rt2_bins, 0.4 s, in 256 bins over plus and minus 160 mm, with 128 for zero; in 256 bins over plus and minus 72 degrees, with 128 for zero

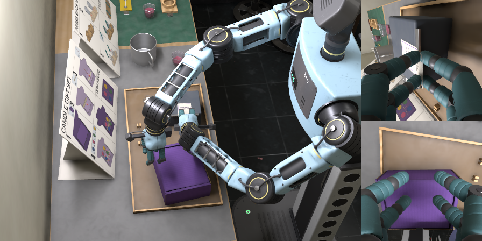R 573 33 166, 8 1 -100, 13 -99 0, 30, tips 19 -23 131, 19 23 131, -19 23 131, -19 -23 131. L 434 -165 89, -5 -82 -57, 3 57 -82, 0, tips 19 4 131, 19 -8 131, -19 -7 131, -19 6 130. Base. Camera 657 1068 1663, -10 -61 -79, -99 13 2

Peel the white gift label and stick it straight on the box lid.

0 128 128 128 128 128 128 186 128 128 128 128 128 128 128 128 128 128 128 128 127 124 150 128 128 128 255 128 128 128 128 128 128 128 128 128 128 128 128 128 128 128
